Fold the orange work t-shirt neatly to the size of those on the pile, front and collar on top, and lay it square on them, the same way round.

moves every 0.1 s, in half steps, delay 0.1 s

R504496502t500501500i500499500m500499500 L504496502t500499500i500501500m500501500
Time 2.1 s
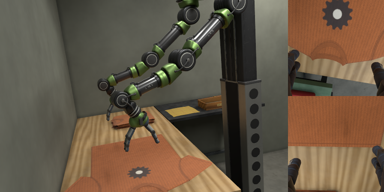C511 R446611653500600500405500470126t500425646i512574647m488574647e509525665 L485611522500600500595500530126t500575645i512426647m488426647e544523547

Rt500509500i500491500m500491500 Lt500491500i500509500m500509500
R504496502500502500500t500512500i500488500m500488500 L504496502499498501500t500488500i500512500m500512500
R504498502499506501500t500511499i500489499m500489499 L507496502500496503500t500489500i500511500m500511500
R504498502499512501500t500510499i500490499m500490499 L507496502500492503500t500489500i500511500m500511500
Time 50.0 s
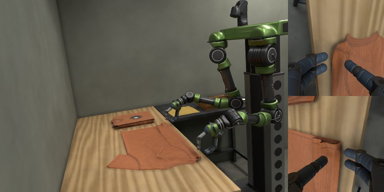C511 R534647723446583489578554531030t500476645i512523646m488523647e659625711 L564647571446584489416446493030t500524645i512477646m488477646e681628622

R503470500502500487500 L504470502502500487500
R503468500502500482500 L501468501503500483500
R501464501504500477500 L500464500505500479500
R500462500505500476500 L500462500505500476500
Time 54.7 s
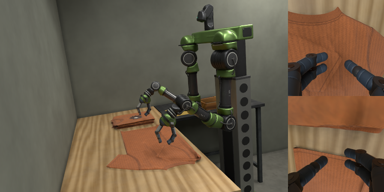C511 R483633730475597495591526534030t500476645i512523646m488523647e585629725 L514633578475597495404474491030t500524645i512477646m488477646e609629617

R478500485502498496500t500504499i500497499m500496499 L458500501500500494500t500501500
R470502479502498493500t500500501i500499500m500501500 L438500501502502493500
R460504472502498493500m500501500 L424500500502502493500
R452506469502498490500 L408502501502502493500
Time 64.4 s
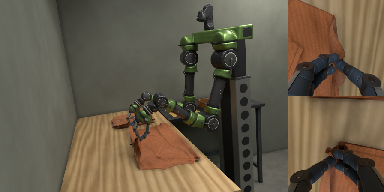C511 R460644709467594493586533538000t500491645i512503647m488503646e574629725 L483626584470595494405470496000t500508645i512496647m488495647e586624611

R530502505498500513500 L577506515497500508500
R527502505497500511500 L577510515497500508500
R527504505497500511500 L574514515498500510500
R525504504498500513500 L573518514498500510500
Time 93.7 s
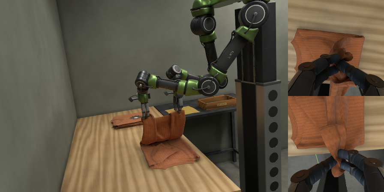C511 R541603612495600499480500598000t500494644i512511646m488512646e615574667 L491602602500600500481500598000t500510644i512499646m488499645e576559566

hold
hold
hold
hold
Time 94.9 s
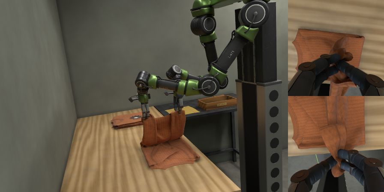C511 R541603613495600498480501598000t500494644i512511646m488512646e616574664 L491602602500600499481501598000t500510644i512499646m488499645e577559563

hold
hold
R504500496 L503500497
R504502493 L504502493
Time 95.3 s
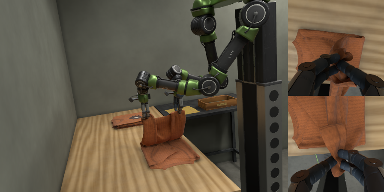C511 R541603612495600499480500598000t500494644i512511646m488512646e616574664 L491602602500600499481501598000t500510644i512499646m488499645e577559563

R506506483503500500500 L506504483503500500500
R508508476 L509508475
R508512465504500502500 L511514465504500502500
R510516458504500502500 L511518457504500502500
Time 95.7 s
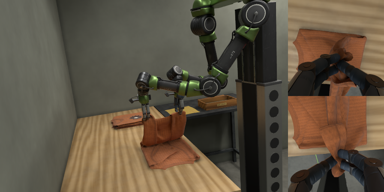C511 R542604610495600500480499598000t500494644i512511646m488512646e615574665 L492604599500600500481500598000t500510644i512499646m488499645e578560562

R513524450506500500500 L513524450507500502500
R515528445506500500500 L515528445507498502500
R515534442507500499500 L515534442507498502500
R515538442508498500500 L515540440507500502500
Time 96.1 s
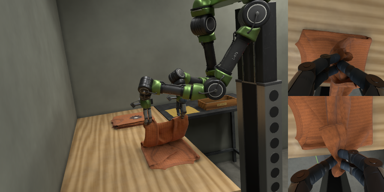C511 R544609601495600504480495598000t500495644i512511646m488512646e611575666 L494608590499600504480495598000t500510644i512499646m488499645e582563558

R515544442508500500500 L513544441507500502500
R515548445507500499500 L513548444507500502500
R513552450507500499500 L513552450507500502500
R512554454507500499500t500529480 L513556452507500502500
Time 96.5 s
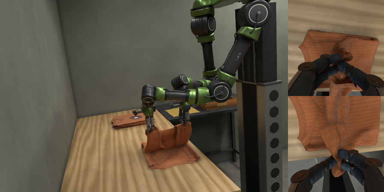C511 R546617591495599509480490597000t500495644i512511646m488512646e605576664 L495617580498600509480491598000t500510644i512499646m488499645e586566553

R511558457507500499500 L511558457507500502500
R510560458507500499500 L510560458507500502500
R510562461 L510562461507500502500
R508560462504500499500m500475487 L511562462507500502500
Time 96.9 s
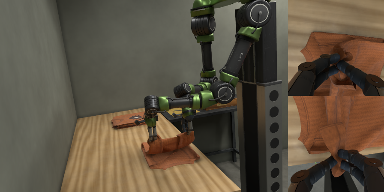C511 R548628583496599515480485597000t500495644i512511646m488512646e600576660 L497628572497599514481486597000t500510644i512499646m488499645e588567549

R510560466504500499500 L511560465
R508558468504500502500 L508558468504500502500
R509556472504500502500 L508554471504500502500
R507550475 L507550475
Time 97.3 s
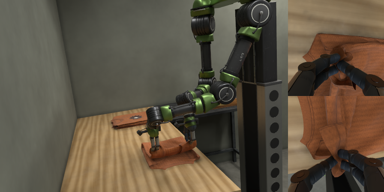C511 R549639577496598518480482596000t500495644i512511646m488512646e596576656 L498639566497598517481483597000t500510644i512499646m488499645e588567547

R505544479501500501500 L506544480503500500500
R505538482501500501500 L503538483501500501500
R505532487 L503530486501500501500
R505524490 L505524490
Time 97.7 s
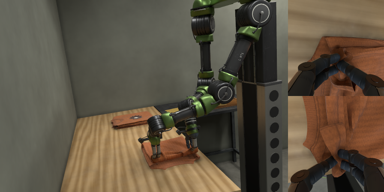C511 R550647573496598520480480596000t500495644i512511646m488512646e594576652 L499647562496598519481481596000t500510644i512499646m488499645e585566545

R503516494500500500500 L504516493
R502510496 L503508497
L501504499
R503502500
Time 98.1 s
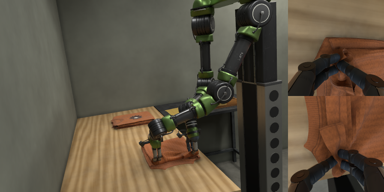C511 R550650572496598520480480596000t500495644i512511646m488512646e593576650 L499650561496598519481480596000t500510644i512499646m488499645e584565544

hold
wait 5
L503498503
hold
hold
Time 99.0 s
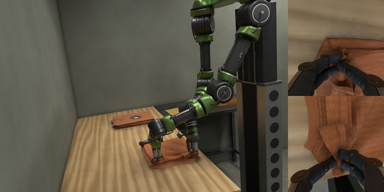C511 R550650572496598520480480596000t500495644i512511646m488512646e593576650 L499650561496598519481480596000t500510644i512499646m488499645e584565544

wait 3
R501494501 L501494501
R501488504 L501488504
R498478510 L500478508
R497468514497500500500 L497468514497500500500
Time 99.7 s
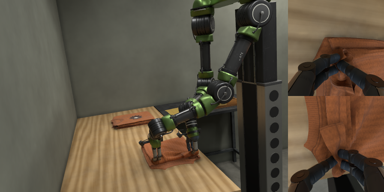C511 R550649572496598520480480596000t500495644i512511646m488512646e593576650 L499649561496598519481480596000t500510644i512499646m488499645e584565544

R495456518 L496456520
R495446524496500498500 L496448525496500498500
R493438531494500500500 L495440530496500498500
R493432534493500498500 L492432535493500498500
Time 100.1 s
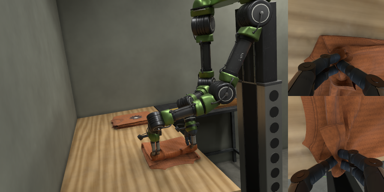C511 R549641575496598517480482596000t500495644i512511646m488512646e595576653 L498641565497598517481482597000t500510644i512499646m488499645e587566546

R493432539493500498500 L493430539493500498500
R492432541493500498500 L493432542493500498500
R491434546493500498500 L493434545493500498500
R491434549493500498500 L491434549493500498500
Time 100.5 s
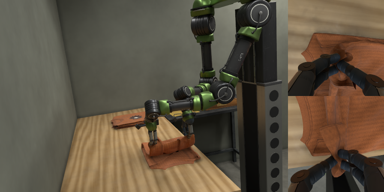C511 R547629582497599512480487597000t500495644i512511646m488512646e599576659 L497629572498599513481487597000t500510644i512499646m488499645e588567549

R492436554493500498500 L491434552493500498500
R491438555493500498500 L491436555493500498500
R491442555494500500500 L490440556493500498500
R491446555494500500500 L490446556493500498500
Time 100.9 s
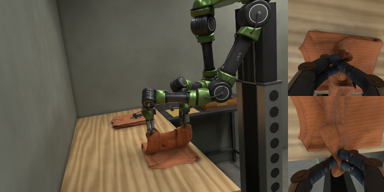C511 R545618592498600507480492598000t500495644i512511646m488512646e604576663 L495618581499600508480492598000t500510644i512499646m488499645e586566552

R491452555496500498500 L491452555493500498500
R491458552496500498500 L492458554494500500500
R490464553496500498500 L492462554494500500500
R491466555496500498500 L491464555494500500500
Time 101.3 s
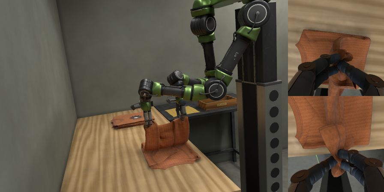C511 R543609601499600504480496598000t500495644i512511646m488512646e608575664 L493610591499600504480496598000t500510644i512499646m488499645e582564557

R491468555496500498500 L491466558494500500500
R492470554496500498500 L491470555496500498500
R493476548497500500500 L493476548496500498500
R494482538497500500500 L494480538
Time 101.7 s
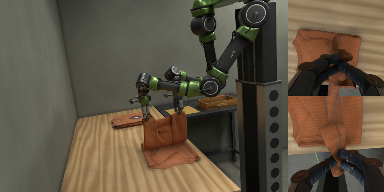C511 R541604611500600501480499598000t500495644i512511646m488512646e612575663 L491604601500600501480499598000t500510644i512499646m488499645e578560562

R498488521
R500496506 L501496504
R505508487503500500500 L505508487501500501500
R508518473504500502500 L508518473504500502500
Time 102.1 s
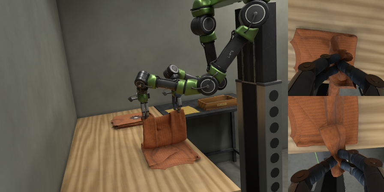C511 R540602615500600500480500598000t500495644i512511646m488512646e613575662 L490602605500600500481500598000t500510644i512499646m488499645e576559565

R510528461506500500500 L510528461
R513534452507500502500 L512534451507500502500
R513540447507500502500 L513540447507500502500
R513544447506500503500 L513544447507500502500
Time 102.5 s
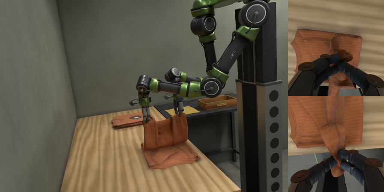C511 R542607608499600504480496598000t500495644i512511646m488512646e611575663 L491608598500600503481497598000t500510644i512499646m488499645e579561561

R513546450506500503500 L513544450507500502500
R513546452504500502500 L513546452507500502500
R512548454506500500500 L512548454507500502500
R511552457506500500500 L510554455
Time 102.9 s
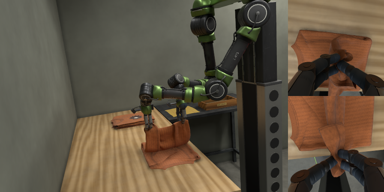C511 R544616599498600508479492598000t500495644i512511646m488512646e608575664 L493616589499600507481493598000t500510644i512499646m488499645e583564556

R511558457507500502500 L511558457506500503500
R511560457506500503500 L511560457507500502500
R510560458506500503500 L510560458507500502500
R511560459506500503500 L510560458507500502500
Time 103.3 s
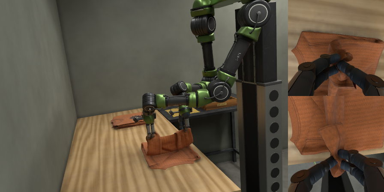C511 R545626591498599512480488597000t500495643i512511646m488512646e604576663 L495627581498599511481488597000t500510644i512499646m488499645e585566553

R511560462507500502500 L511560459507500502500
R510558464 L511558462507500502500
R508556465506500500500 L510556464506500503500
R508554465506500503500 L510554466506500503500
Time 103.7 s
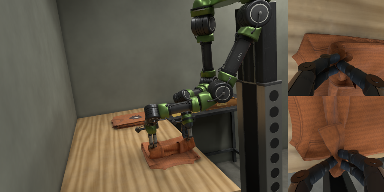C511 R547637584497599516480484597000t500495643i512511646m488512646e600576660 L496638574497599516481484597000t500510644i512499646m488499645e586566550

R508552468506500503500 L508552468506500503500
R508550471504500502500 L508548471506500500500
R508542476 L507540475
R506532480 L506532480500500500500
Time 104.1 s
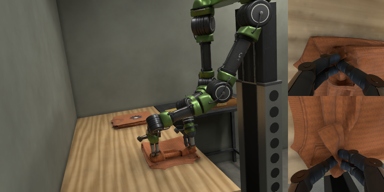C511 R548647579496598520480480596000t500495643i512511646m488512646e596576655 L498647568496598519481480596000t500510644i512499646m488499645e584565547

R506522486497500500500 L506522486497500500500
R505514490494500500500 L505514490494500500500
R503508494493500498500 L502508496494500500500
R501506499494500500500 L501506499
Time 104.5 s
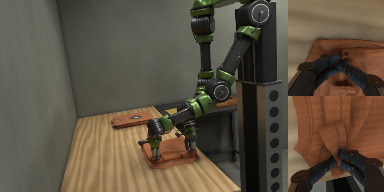C511 R548651576496598518480481596000t500495643i512511646m488512646e594576653 L498651565497598518481482596000t500510644i512499646m488499645e582564546

L501502499497500500500
hold
hold
L501500501
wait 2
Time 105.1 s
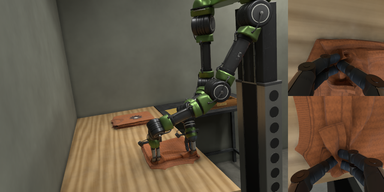C511 R548652576496599517480483596000t500495643i512511646m488512646e595576653 L498652565497599516481483597000t500510644i512499646m488499645e582564546

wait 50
R503500500 Lt500470481
R501500499499500499500t500520487i500482491m500482491 Lt500478487i500517489m500513491
R503500497496500498500t500500498i500498498m500497498 L503500497497500500500t500497497i500496497m500494499
Rt500483502i500511501m500510501 L502500496494500500500t500512502i500480500m500480502
R503500497494500500500t500480502i500514501m500512501 L503500494493500498500t500517503i500477501m500478503
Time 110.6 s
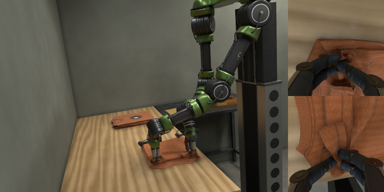C511 R548652575497599515480484597002t500493643i512511645m488512645e595576653 L498652565497599516481484597000t500509642i512496645m488495644e582563546

R503500494493500498500t500480502i500513501m500514501 L503498494493500498500t500518503i500480501m500480502
R503500494490500498500t500492501i500506501m500506501 L503498494492500497500t500513502i500491501m500491501
R503500494490500498500t500499500i500502500 L503500494490500498500t500508501i500498500m500498500
R503502494490500498500 L503500494490500498500t500499500
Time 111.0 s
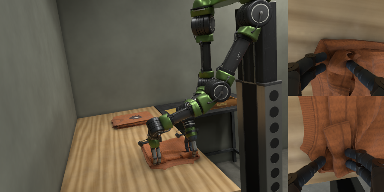C511 R549652574498599511480489597034t500473646i512524647m488525647e595576654 L498652564498599511481489598037t500529646i512475646m488475647e582564546

R503502494490500498500m500499500 L503500494490500498500
R503500494490500498500 L503498494490500498500t500495499
R502500493489500500500 L504498493487500498500t500496499
R503500492490500498500 L504500493490500498500
